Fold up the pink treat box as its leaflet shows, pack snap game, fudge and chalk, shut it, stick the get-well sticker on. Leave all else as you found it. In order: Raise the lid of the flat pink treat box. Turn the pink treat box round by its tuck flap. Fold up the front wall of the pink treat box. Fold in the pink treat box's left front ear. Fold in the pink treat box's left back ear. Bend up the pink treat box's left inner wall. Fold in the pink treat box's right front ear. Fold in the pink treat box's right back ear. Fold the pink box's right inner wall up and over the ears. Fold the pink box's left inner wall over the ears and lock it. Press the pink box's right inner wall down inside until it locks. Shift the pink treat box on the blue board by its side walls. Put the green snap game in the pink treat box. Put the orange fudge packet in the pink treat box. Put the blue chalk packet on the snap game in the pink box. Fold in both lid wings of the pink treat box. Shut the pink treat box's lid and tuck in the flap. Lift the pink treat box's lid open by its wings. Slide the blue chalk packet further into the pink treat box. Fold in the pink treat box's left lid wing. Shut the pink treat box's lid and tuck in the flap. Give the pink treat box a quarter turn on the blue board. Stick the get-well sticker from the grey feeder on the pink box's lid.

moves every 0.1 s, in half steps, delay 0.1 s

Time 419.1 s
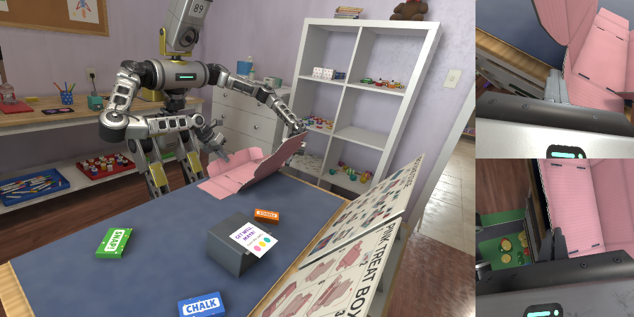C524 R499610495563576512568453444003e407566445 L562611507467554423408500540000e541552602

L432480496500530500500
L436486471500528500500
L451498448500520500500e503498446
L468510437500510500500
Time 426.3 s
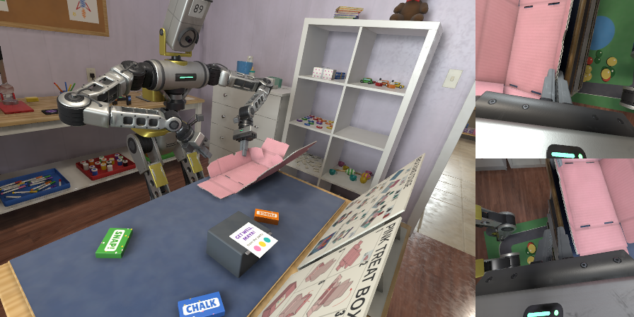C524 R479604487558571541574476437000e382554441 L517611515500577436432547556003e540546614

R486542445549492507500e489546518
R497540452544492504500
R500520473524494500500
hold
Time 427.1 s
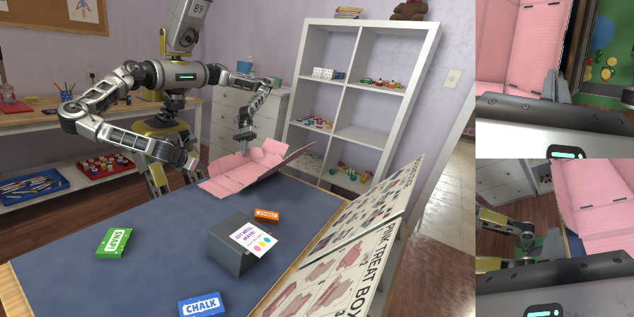C524 R476611477553555565578500437000e378562445 L517611515500577436432547556003e540546614

R539522519
R538508498
R535490476
R543482470
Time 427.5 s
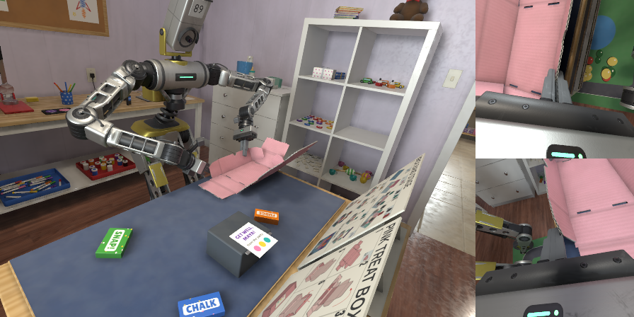C524 R483614478553555565578500437000e384566445 L517611515501577436432547555003e540546615

R552476477
R557476495
R556480514 L497502500
R551490533
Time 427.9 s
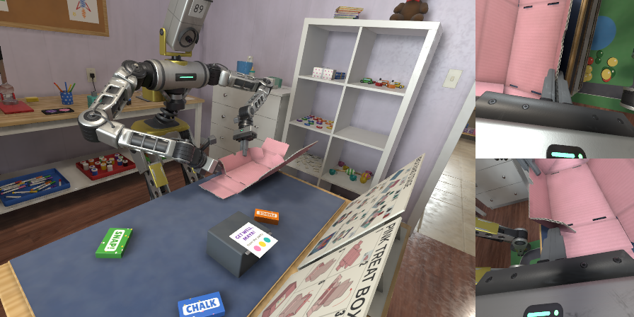C524 R496609476552555565578500437000e396567444 L517611515501576435431547555003e540546614

R541498546
R525508558
R508508539
R487498479
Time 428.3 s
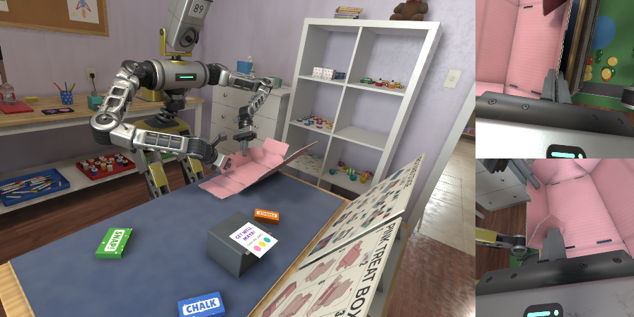C524 R502609485552555565578500437000e401569445 L517611515501577436432547556003e540546614

R470490428500502500500
R460494413500506500500
R468498416500510500500
R494496409500516500500
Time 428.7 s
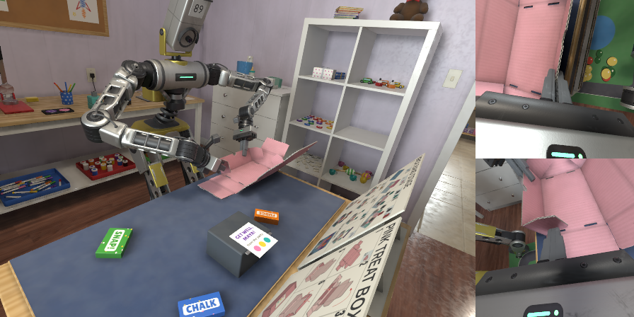C524 R495608471555555563576500435000e396567444 L517611515500577436432547556003e540546614

R522494402500522500500e513488494
R541500402500524500500
R555508408500524500500
R566510417500522500500
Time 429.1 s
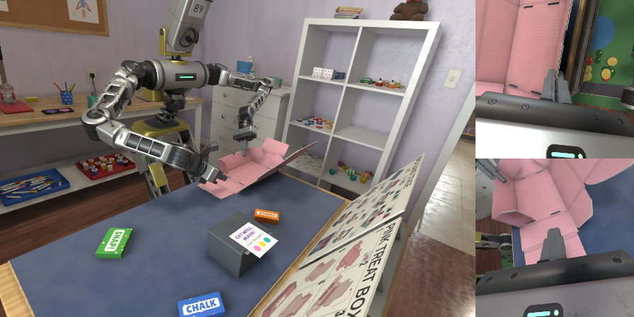C524 R500608451564555554565500424000e397565443 L517611515500577436432547556003e540546614

R573510432500522500500
R574516460499520501500
R572526497499514501500
R566534541
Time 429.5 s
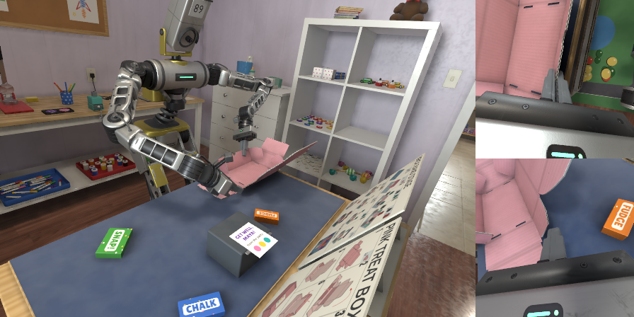C524 R516611439571555545553500415000e412566445 L517611515500577436432547556003e540546614

R539528562
R493496549499494499500
R459474544500484500500
R457476557501476501500
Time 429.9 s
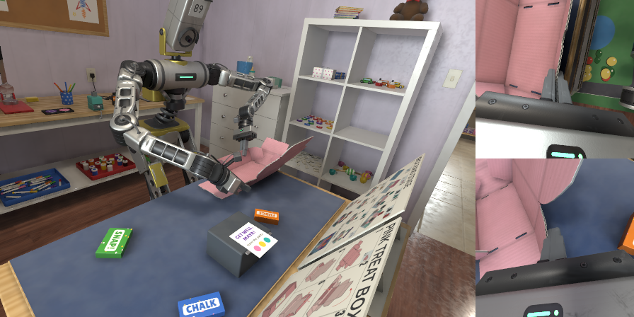C524 R520612448571554545554500416000e416569448 L517611515500577436431547556003e540546615

R472480565500472500500
R500484569500472500500
R525490567500476500500
R546502555500484500500
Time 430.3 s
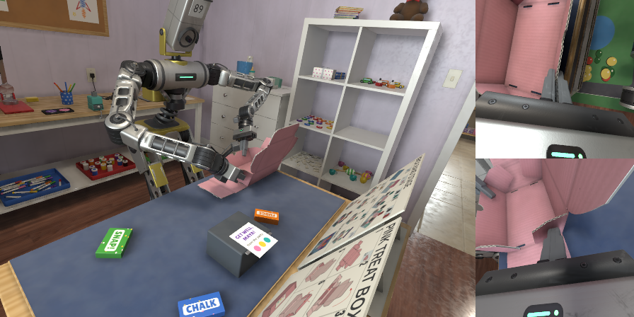C524 R517608462561555558569500428000e413567446 L517611515500577436432547556003e540546615

R550510538500492500500
R531508520
R510504505
R501502499500500500500
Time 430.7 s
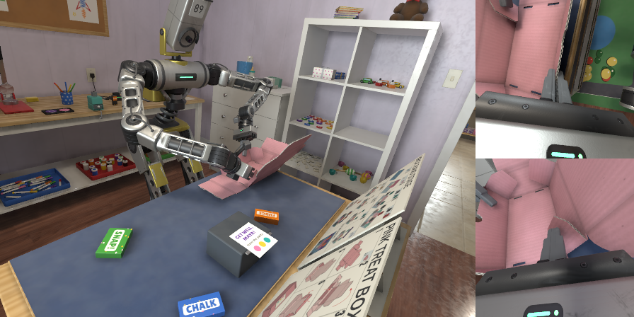C524 R524609468557555561573500432000e423568450 L517611515501577436431547556003e540546614

hold
hold
hold
hold
